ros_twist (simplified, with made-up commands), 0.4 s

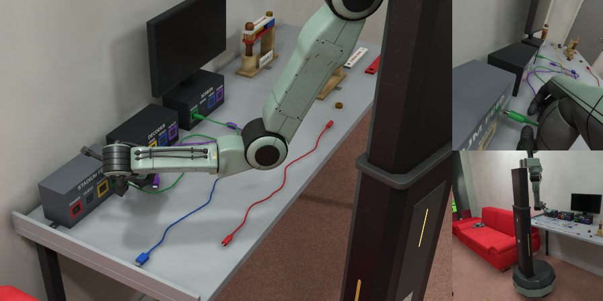R 522 290 38, 35 2 -94, 24 -97 7, 10, tips 21 36 128, 24 78 130, 8 52 87, -13 48 77. Base. Camera -642 1056 1073, 60 -58 -56, -70 -72 0

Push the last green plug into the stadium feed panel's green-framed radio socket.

twist: {linear: {x: -0.014, y: -0.007, z: -0.005}, angular: {x: -0.04, y: -0.10, z: 0.04}}
gripper: {position: 0.010}
thumb: {thumb_x: 0.003, thumb_y: 0.000, thumb_z: 0.001}
index: {index_x: -0.001, index_y: -0.002, index_z: 0.000}
middle: {middle_x: 0.000, middle_y: -0.002, middle_z: 0.003}
ring: {ring_x: 0.000, ring_y: 0.000, ring_z: 0.000}
cmd_vel: {linear: {x: 0.000, y: 0.000}, angular: {z: 0.000}}
